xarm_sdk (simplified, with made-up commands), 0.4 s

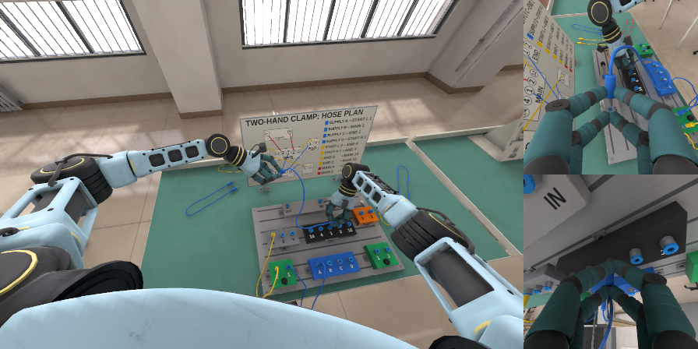R 445 -225 77, -50 9 -86, -17 -98 0, 0, tips 19 -1 130, 19 8 133, -19 4 131, -19 -7 131. L 482 36 278, 12 -79 -60, -99 -15 0, 5, tips 18 10 130, 19 -11 130, -19 -6 130, -19 4 130. Base. Camera 123 16 765, 58 11 -81, 18 -98 0
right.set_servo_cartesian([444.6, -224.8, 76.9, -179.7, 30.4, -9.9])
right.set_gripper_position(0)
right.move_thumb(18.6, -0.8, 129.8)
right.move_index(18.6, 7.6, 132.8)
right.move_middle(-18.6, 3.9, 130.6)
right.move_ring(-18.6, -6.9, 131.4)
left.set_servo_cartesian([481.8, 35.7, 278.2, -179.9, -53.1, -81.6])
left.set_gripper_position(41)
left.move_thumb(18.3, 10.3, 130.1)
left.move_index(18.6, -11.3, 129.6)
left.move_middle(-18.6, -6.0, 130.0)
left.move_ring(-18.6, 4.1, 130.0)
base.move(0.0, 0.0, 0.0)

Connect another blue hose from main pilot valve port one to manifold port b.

right.set_servo_cartesian([444.5, -225.8, 77.1, -180.0, 29.8, -10.2])
right.move_thumb(18.6, 29.2, 105.8)
right.move_index(18.6, -40.4, 85.8)
right.move_middle(-18.6, -40.2, 87.6)
right.move_ring(-18.6, 39.1, 87.4)
left.set_servo_cartesian([483.8, 34.8, 277.4, -180.0, -53.1, -81.6])
left.set_gripper_position(0)
left.move_thumb(18.3, -5.0, 122.9)
left.move_index(16.6, 14.8, 114.6)
left.move_middle(-18.6, 19.2, 114.4)
left.move_ring(-18.6, -20.6, 113.4)
base.move(0.0, -0.1, 0.0)
